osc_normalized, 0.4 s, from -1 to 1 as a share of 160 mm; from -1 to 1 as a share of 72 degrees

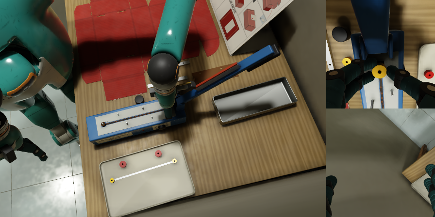R 391 -91 285, 20 -43 -88, -27 84 -48, 126, tips 0 -75 146, 12 74 147, -12 74 147. L 406 316 98, 1 0 -100, 88 -47 1, 14, tips 0 17 145, 12 -13 147, -12 -16 147. Base. Camera 643 172 829, -30 17 -94, 58 81 -5

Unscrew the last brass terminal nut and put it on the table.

[0.000, 0.000, 0.000, 0.000, 0.000, 0.000, -1.00, 0.000, 0.000, 0.000, 0.000, 0.000, 0.000, 0.000, 0.000, 0.000, -0.003, 0.011, 0.005, -0.004, -0.003, 0.591, 1.00, 0.000, -0.009, -0.006, 0.000, 0.001, -0.002, 0.000, 0.021, -0.009, 0.000, 0.000, 0.000]
